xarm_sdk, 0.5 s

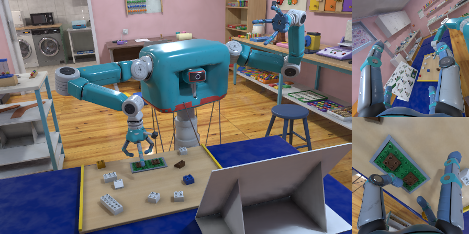R 298 -408 68, 0 1 -100, -26 -97 -1, 42, tips 0 -28 111, 90 0 114, 0 28 111, -97 0 108. L 390 187 518, 19 -98 -7, -96 -20 21, 126, tips 0 73 123, 73 0 123, 0 -73 123, -73 0 123. Base. Camera 1319 -800 658, -81 45 -37, 51 86 -6
right.set_servo_cartesian([298.3, -408.3, 67.7, -179.4, 0.2, -15.0])
right.set_gripper_position(283)
right.move_thumb(0.0, -27.6, 111.2)
right.move_index(89.9, 0.0, 113.9)
right.move_middle(0.0, 27.8, 111.0)
right.move_ring(-96.7, 0.0, 108.2)
left.set_servo_cartesian([390.3, 187.0, 517.6, 108.8, -77.4, -7.2])
left.set_gripper_position(850)
left.move_thumb(0.0, 72.7, 123.1)
left.move_index(72.8, 0.0, 123.1)
left.move_middle(0.0, -72.8, 123.1)
left.move_ring(-72.8, 0.0, 123.1)
base.move(0.0, 0.0, 0.0)

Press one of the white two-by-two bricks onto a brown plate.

right.set_servo_cartesian([298.3, -408.4, 67.5, -179.5, 0.2, -15.0])
right.set_gripper_position(612)
right.move_thumb(0.0, -58.3, 124.7)
right.move_index(79.9, 0.0, 119.5)
right.move_middle(0.0, 60.3, 124.6)
right.move_ring(-78.9, 0.0, 119.8)
left.set_servo_cartesian([390.1, 187.1, 517.7, 108.8, -77.4, -7.2])
